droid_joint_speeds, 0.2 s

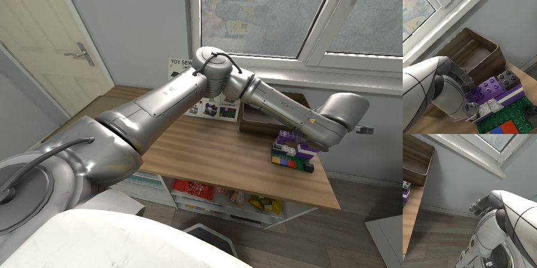R joints 35 125 -37 118 -84 48 -140, 463 -471 248, 0 0 -100, 97 -26 0, 104, tips 9 -10 133, 25 112 135, 7 113 135, -11 113 131. L joints 96 13 -87 94 58 -86 111, 615 -184 118, 0 0 -100, -100 -10 0, 25, tips 15 -28 134, 26 -70 135, 7 -70 135, -11 -46 60. Torso joints 638. Base. Head 24 48. Camera 126 29 534, 61 27 -74, 41 -91 0

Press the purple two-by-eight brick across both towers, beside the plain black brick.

[0.00, 0.00, 0.00, 0.00, 0.00, 0.00, 0.00, 0.00, 0.000, 0.000, 0.000, 0.000, 0.000, 0.000, 0.000, 0.000, 0.000, 0.000, 0.000, 0.000, 0.00, -0.05, 0.00, -0.07, 0.01, -0.02, 0.02, 0.90, 0.000, 0.000, 0.000, 0.000, 0.000, 0.000, 0.000, 0.000, 0.000, 0.000, 0.000, 0.000, 0.000, 0.000, 0.000, 0.00, 0.00, 0.00]
